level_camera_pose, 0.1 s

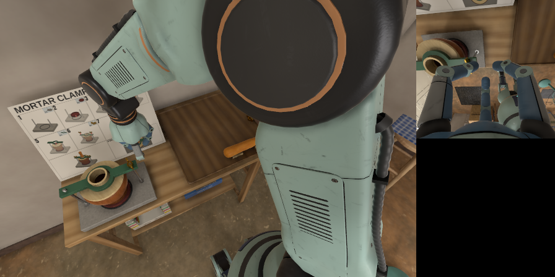R -207 490 315, -7 100 6, 99 8 -13, 30, tips 0 -23 146, 20 12 146, -20 12 146. Base. Camera 706, 0 82 58, 100 0 0
R448623329493600506599508487030t500500500i500500500m500500500 B500500500

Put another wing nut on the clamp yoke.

R460624338484598515599515507029t500499501i501501501m499500501
